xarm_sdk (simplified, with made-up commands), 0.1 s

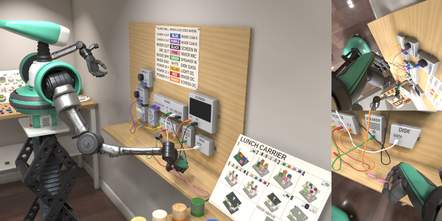R 434 -480 42, -2 51 -86, 100 6 1, 0, tips 18 36 106, 19 56 108, 7 44 65, -10 40 58, -21 40 53. L 406 254 408, 35 -91 -21, -10 -25 96, 20, tips 15 -29 124, 21 -64 125, 4 -65 125, -12 -65 122, -28 -67 109. Base. Camera -336 -1672 737, 50 82 -28, 85 -52 1
right.set_servo_cartesian([433.9, -479.7, 42.1, 179.4, -30.9, 93.7])
right.set_gripper_position(0)
right.move_thumb(18.0, 35.8, 106.2)
right.move_index(18.5, 56.4, 108.3)
right.move_middle(6.7, 43.7, 65.3)
right.move_ring(-9.6, 39.8, 58.4)
right.move_little(-21.2, 39.7, 52.7)
left.set_servo_cartesian([405.7, 253.6, 408.0, 102.0, -10.3, 19.0])
left.set_gripper_position(177)
left.move_thumb(14.5, -29.2, 124.0)
left.move_index(21.0, -63.9, 124.9)
left.move_middle(4.1, -64.6, 125.1)
left.move_ring(-12.5, -64.6, 121.7)
left.move_little(-27.7, -67.4, 109.2)
base.move(0.0, 0.0, 0.0)

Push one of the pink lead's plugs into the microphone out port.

right.set_servo_cartesian([433.8, -479.6, 41.8, 179.5, -31.1, 93.8])
right.set_gripper_position(3)
right.move_thumb(19.1, 48.4, 99.2)
right.move_index(21.1, 43.5, 100.3)
right.move_middle(6.7, 43.7, 63.3)
right.move_ring(-9.7, 40.4, 57.3)
right.move_little(-21.1, 40.7, 51.0)
left.set_servo_cartesian([406.2, 253.4, 407.8, 102.1, -10.2, 19.0])
left.set_gripper_position(180)
left.move_thumb(14.6, -29.0, 124.0)
left.move_index(21.0, -64.0, 124.9)
left.move_little(-27.6, -67.2, 109.2)
base.move(0.1, -0.2, 0.0)
